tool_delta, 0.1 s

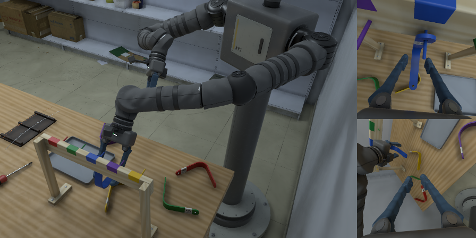R -88 645 905, -17 69 -70, -25 66 71, 24. L -195 732 633, -27 80 -53, -89 0 46, 50. Camera 872, 3 61 79, 100 -4 0

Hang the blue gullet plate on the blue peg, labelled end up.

R500500500 L500499486500499500500
